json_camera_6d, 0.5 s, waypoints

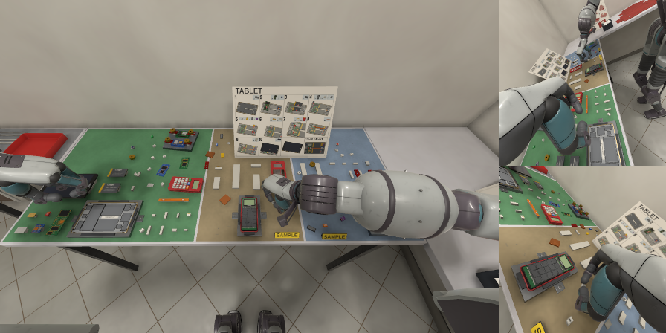R 85 127 667, 2 60 80, -52 -68 52, 1, tips 24 41 134, 27 69 136, 9 55 81. L -476 79 494, 0 60 80, -94 27 -21, 8, tips 24 -38 133, 26 -79 135, 9 -54 93. Base. Head 0 53. Camera 666, 0 -60 -80
{"right": {"position": [0.085, 0.127, 0.667], "rotation": [-0.855, 0.423, -0.299, -0.518, -0.681, 0.518], "gripper": 0.001, "thumb": [0.024, 0.041, 0.134], "index": [0.027, 0.069, 0.136], "middle": [0.009, 0.055, 0.081]}, "left": {"position": [-0.476, 0.079, 0.494], "rotation": [0.344, 0.749, -0.566, -0.939, 0.274, -0.209], "gripper": 0.008, "thumb": [0.024, -0.038, 0.133], "index": [0.026, -0.079, 0.135], "middle": [0.009, -0.054, 0.093]}, "base": [0.000, 0.000, 0.000], "head": [0.001, 0.921]}

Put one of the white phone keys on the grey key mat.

{"right": {"position": [0.008, 0.164, 0.640], "rotation": [-0.244, 0.774, -0.584, -0.970, -0.193, 0.150], "gripper": 0.000, "thumb": [0.025, 0.046, 0.132], "index": [0.028, 0.064, 0.134], "middle": [0.009, 0.055, 0.081]}, "left": {"position": [-0.476, 0.079, 0.494], "rotation": [0.344, 0.750, -0.565, -0.939, 0.274, -0.208], "gripper": 0.009, "thumb": [0.024, -0.038, 0.133], "index": [0.026, -0.079, 0.135], "middle": [0.009, -0.054, 0.093]}, "base": [0.000, 0.000, 0.000], "head": [0.001, 0.921]}
